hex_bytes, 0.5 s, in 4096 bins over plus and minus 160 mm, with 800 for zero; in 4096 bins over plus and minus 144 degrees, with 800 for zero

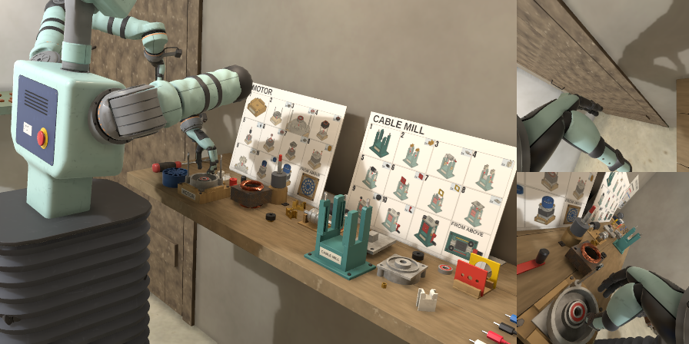R -123 522 1583, 0 100 -1, 69 -1 -73, 38, tips 13 14 104, 18 65 106, 3 65 105. L -311 351 1905, 0 100 0, 12 0 -99, 81, tips 13 10 103, 18 -89 104, 3 -90 105. Base. Camera 612, 2 32 95, 100 -6 0

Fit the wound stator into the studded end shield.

765CF978E8AB8048058678008008008008008008008008008028057FE800800800000800800800800800800800800800800800800
